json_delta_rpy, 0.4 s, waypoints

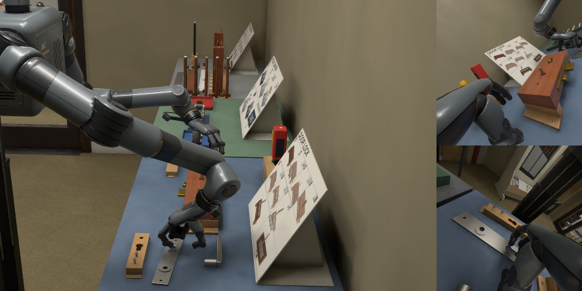R 496 -182 22, 1 0 -100, -99 15 -1, 30, tips 17 14 108, 27 78 109, 6 44 75, -13 40 67. L 547 293 89, 17 -32 -93, -76 56 -33, 64, tips 17 -6 124, 27 -87 125, 6 -87 124, -13 -40 67. Base. Camera 586 -1481 826, 0 93 -37, 100 1 3

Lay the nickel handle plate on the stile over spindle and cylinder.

{"right": {"position": {"x": -33.9, "y": -38.2, "z": 8.1}, "rotation": {"roll": 0.3, "pitch": 0.3, "yaw": -9.3}, "grip": 0.33, "thumb": {"thumb_x": 0.0, "thumb_y": -1.0, "thumb_z": 1.0}, "index": {"index_x": 0.0, "index_y": 1.0, "index_z": 1.1}, "middle": {"middle_x": 0.0, "middle_y": 0.0, "middle_z": 0.1}, "ring": {"ring_x": -0.1, "ring_y": 0.2, "ring_z": 0.0}}, "left": {"position": {"x": 0.6, "y": -1.0, "z": -0.1}, "rotation": {"roll": 0.1, "pitch": 0.0, "yaw": 0.0}, "thumb": {"thumb_x": 0.1, "thumb_y": 0.3, "thumb_z": 0.0}, "index": {"index_x": 0.1, "index_y": 0.1, "index_z": -0.1}, "middle": {"middle_x": 0.0, "middle_y": -0.4, "middle_z": 0.0}, "ring": {"ring_x": 0.0, "ring_y": 0.1, "ring_z": 0.0}}}
